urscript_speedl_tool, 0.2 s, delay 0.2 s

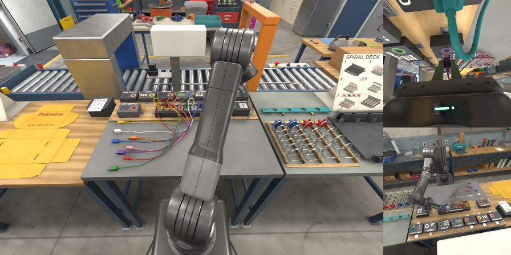R 101 510 717, -71 71 -1, 2 0 -100, 17. Base. Head 0 45. Camera 1452, 0 71 71, 100 0 0

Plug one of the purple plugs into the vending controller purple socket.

speedl(in_tool([0.009, 0.001, 0.018, 0.00, -0.05, 0.00]), a=5)
rq_move(255)
set_base([0.000, 0.000, 0.00])
set_head([0.00, 0.00])
